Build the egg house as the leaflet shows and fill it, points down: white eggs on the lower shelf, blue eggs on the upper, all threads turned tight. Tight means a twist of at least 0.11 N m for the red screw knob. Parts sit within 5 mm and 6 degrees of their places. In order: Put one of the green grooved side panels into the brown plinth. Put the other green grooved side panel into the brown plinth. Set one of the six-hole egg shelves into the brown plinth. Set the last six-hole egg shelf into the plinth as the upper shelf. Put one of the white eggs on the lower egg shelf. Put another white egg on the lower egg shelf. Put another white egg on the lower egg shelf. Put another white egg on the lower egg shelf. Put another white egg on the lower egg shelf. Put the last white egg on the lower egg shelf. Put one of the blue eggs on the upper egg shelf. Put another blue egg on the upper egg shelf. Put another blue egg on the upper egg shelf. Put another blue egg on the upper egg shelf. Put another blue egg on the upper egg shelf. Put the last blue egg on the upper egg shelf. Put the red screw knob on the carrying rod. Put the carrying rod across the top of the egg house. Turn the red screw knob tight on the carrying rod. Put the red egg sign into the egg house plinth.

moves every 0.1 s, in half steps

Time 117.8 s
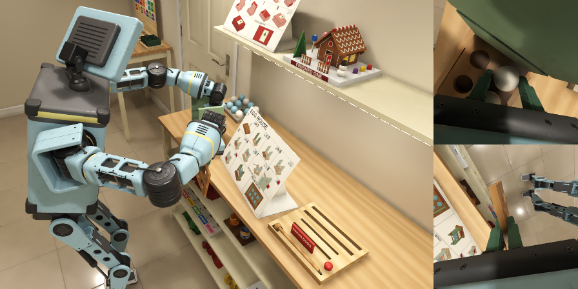C535 R490693493484598506406487467008e465646420 L494724630478594528581502558048e431655621

L493450500
L481446496
L454464490e467460547
L428484484e451464563
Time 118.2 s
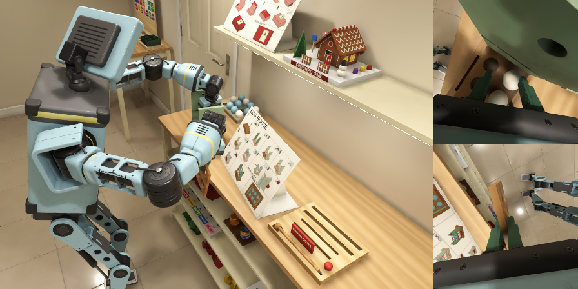C535 R490693493484598506406487467008e465646420 L487715629479594528582501558048e427648628

L411494481e443476569
L398496479e437482568
L390498481498502501500e431484565
L389494494496508501500e422486564
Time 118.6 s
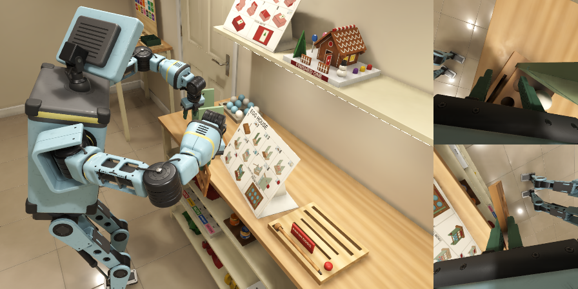C535 R490693493484598506406487467008e466646420 L465714624480594528583501556048e412643642

L397496516493516500505
L413500546490524500500
L435506572492530498500
L466512594495530493500
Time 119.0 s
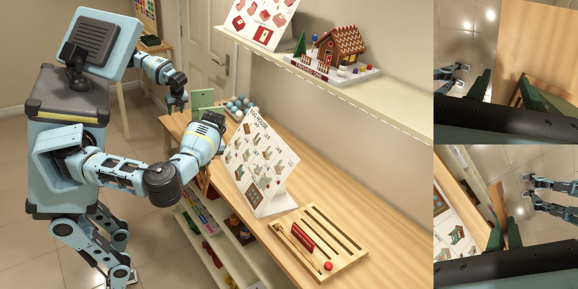C535 R490693493484598506406487467008e466646420 L448714635487596525592502539053e391644655

L486516607499526491500e421516530
L491516611497522492500e430512522
L487512611495518496500e437514517
L477506611492516503500e448512512
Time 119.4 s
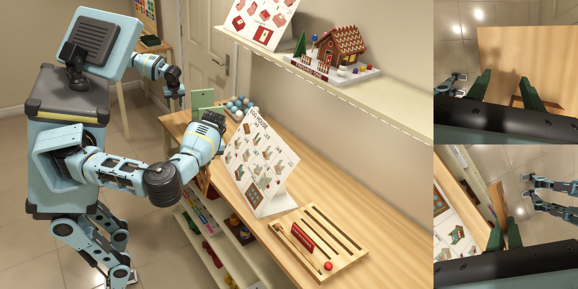C535 R490693493484598506406487467008e465646420 L444718660495597523597499524053e375647661

L471502605490514507500e457508508
L471496595488512508500
L473498580491510508500
L482498554493506505500
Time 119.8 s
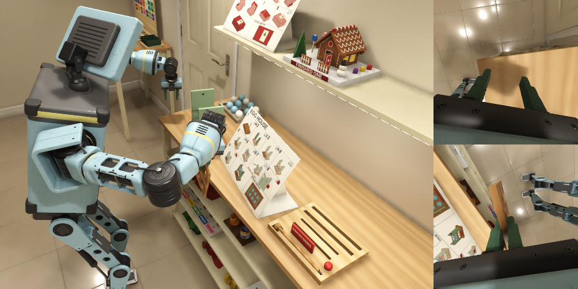C535 R490693493484598506406487467008e465646420 L438717679491598516599506516053e368649662

L489498530495504503500
hold
L499500503
hold
hold
